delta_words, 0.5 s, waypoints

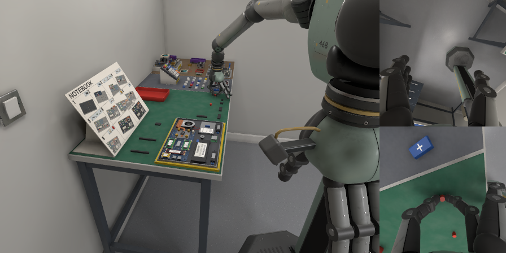R 162 601 1380, 0 100 0, 90 0 -44, 7, tips 0 -14 145, 23 92 138, 0 11 146, -23 90 139. L 165 261 213, 0 100 -1, -16 1 99, 126, tips 0 76 145, 23 -74 147, 0 -74 147, -23 -74 147. Base. Camera 620, 0 52 85, 100 0 0

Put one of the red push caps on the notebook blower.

R left 6 up 46 near 16 close 7t500505498i500500500m500492496r500501499 L right 0 B500500500
